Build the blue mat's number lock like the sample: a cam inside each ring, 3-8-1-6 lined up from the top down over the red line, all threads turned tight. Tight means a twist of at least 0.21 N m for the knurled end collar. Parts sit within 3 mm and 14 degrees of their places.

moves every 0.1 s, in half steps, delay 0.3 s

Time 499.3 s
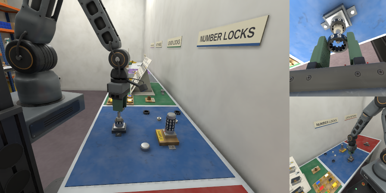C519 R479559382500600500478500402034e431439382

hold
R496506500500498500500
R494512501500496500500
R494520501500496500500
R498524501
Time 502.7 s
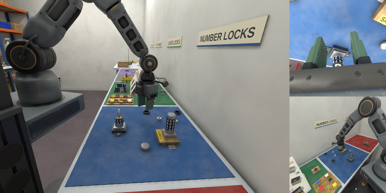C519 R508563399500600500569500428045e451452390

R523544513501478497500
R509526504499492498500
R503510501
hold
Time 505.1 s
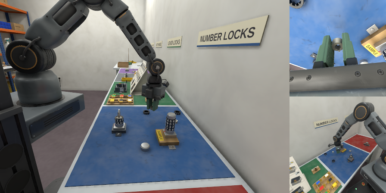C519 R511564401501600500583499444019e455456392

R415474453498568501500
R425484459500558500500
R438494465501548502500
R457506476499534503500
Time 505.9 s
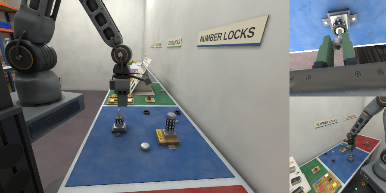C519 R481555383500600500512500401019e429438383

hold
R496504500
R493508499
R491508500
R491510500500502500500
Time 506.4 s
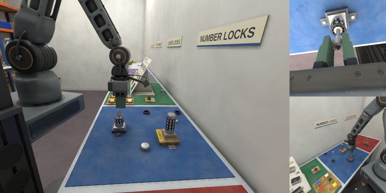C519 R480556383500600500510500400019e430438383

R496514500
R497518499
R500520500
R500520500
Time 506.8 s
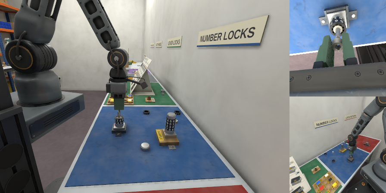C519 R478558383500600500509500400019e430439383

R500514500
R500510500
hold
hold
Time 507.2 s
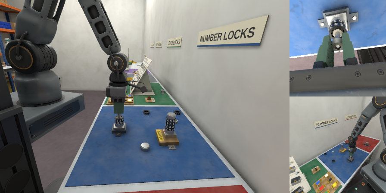C519 R478563383500600500509500400019e434440383

R500500500
hold
R500502500
R500512500
R500522500
R500524500
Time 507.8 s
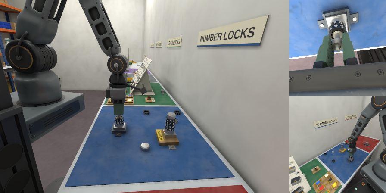C519 R478564382500600500509500400019e435441383

R500520500500500500511
hold
R500504500
hold
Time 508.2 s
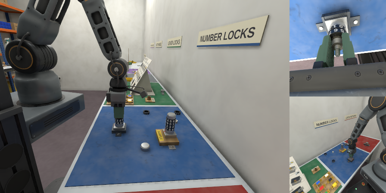C519 R478568382500600500509500400019e438443382

R500496500500500500528
R500476500
R505454504500498500500
R517448523500488500500
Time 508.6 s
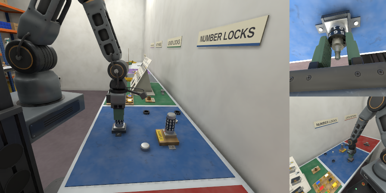C519 R478569382500600500509500400034e440443382

R533456548500476500500
R552480574501462502500
R563504591501452502500
R566524596500450500500
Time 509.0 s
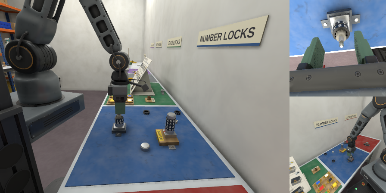C519 R480560386500600500515500401058e434440383

R566534596502450499500
R565542594502452499500
R563548591502454499500
R551554577502460499500
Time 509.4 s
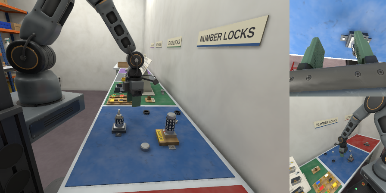C519 R491560402500600500542500409058e440444391

R539554559502470499500
R526550536500482500500
R515542519500490500500
R507526508
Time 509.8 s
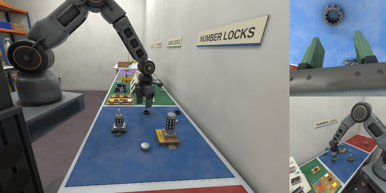C519 R505571422500600500571500430058e452456401

hold
hold
hold
R500510500
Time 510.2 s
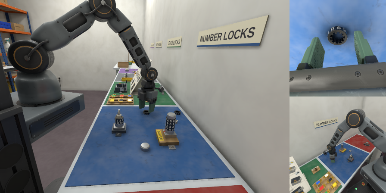C519 R508578426500600500576500435058e458463405

R501520502500500500486
R501524502
R501520502501500497460
R500512500502500499460
R498504501500500500460
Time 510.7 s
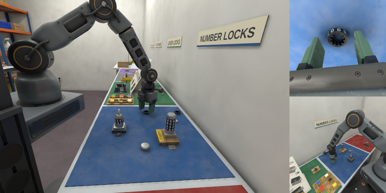C519 R508579426500600500575500434058e459465406

R500500500500500500460
R500500500500500500461
hold
R500496500
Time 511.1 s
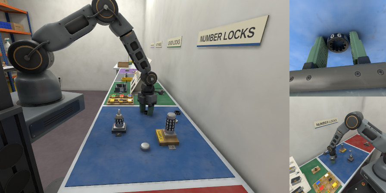C519 R508583426500600501575500434044e460466406

R499474498500504500500
R496450493500514500500
R484432475500546500500
R472428456498580501500
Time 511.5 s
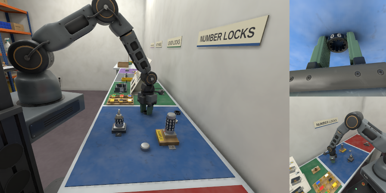C519 R508583426500600500575500434034e460466406

R464436447498602501500
R461448444498608501500
R461460444498612501500
R460466442500612500500
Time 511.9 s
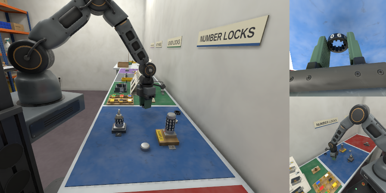C519 R506572422500600501558500419034e453456402

R461470444500612500500
R462472443498612501500
R462474443499612503500
R460478442500610500500
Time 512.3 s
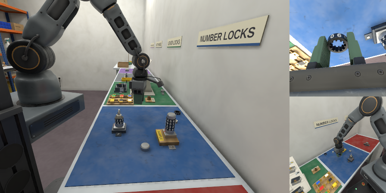C519 R496561409501600500474500403034e443447394

R461480444500610500500
R461484444498608501500
R465488448498602501500
R468494454498592501500
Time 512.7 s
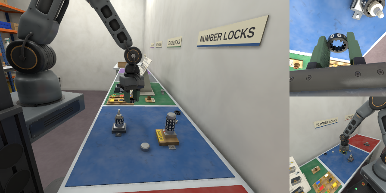C519 R488555397500600501412501452034e434441388

R475504461498578501500
R479514470500560500500
R488524482500536500500
R494528494
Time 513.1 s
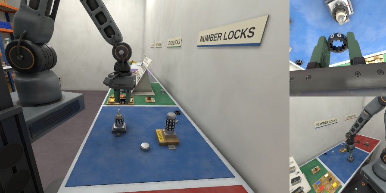C519 R480553386500600500403500524034e427437384

R500520500
hold
R500500500
hold
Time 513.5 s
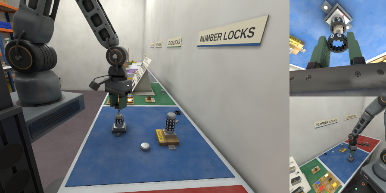C519 R477557382500600500414500551034e429438382

R500502500
R499506503
R497512504
R499518503
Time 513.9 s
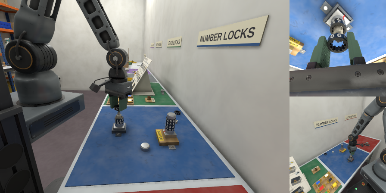C519 R478558382500600500414500551034e430439382

R498524501500502500500
R500526500
R500524500
R500520500
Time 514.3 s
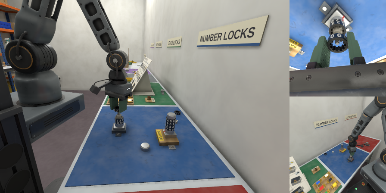C519 R477560382500600500414500550034e432439382

R500514500
hold
hold
hold
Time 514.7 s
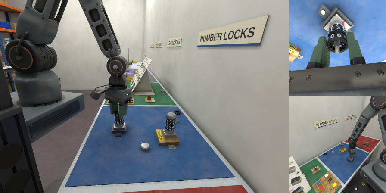C519 R478565382500600500414500551034e437442382

R500508500
R500514500500500500511
R500512500
hold
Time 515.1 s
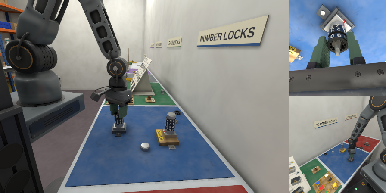C519 R477566382500600500414500551034e437442382

hold
hold
R500500500
R500496500
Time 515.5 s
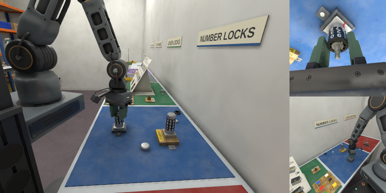C519 R477568382500600500414500551040e439443382

R500476500500498500500
R505456502500492500500
R525450509500468500500
R550458516501438502500
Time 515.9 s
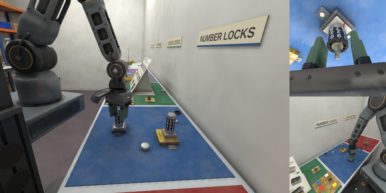C519 R477568382500600500414500551045e439443382

R569476522501414502500
R579492523500402500500
R582504526500396500500
R583510528502394499500
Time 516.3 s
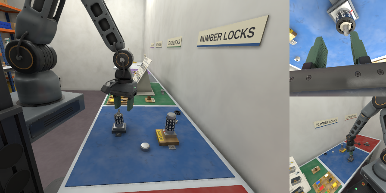C519 R483559384500600500405500530045e434440383

R583514528502394499500
R582516526502394499500
R584518525502394499500
R582522526502394499500
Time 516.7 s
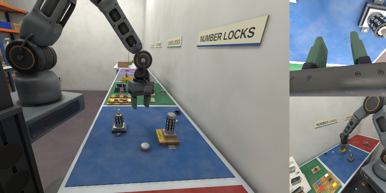C519 R500559389500600500409500458045e444446385

R582526526501394497500
R582528526501394497500
R582530526502396499500
R580534525500400500500
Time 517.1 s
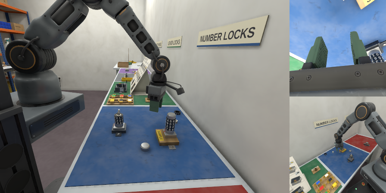C519 R519563395499600500473500404045e456456388

R569540522499410498500
R557542517501424497500
R539540513502448499500
R523534508502470499500
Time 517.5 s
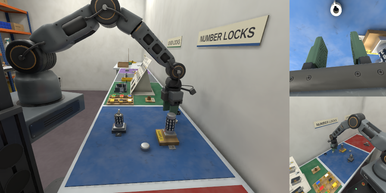C519 R534569400499600500537500407045e467470391

R509522504499486498500
hold
hold
hold
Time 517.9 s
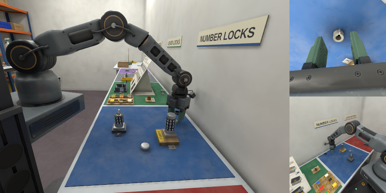C519 R544577403500600500572501431045e473483392

hold
R499508498500502500500
R499518498500504500483
R499522498
R500520500502502499460
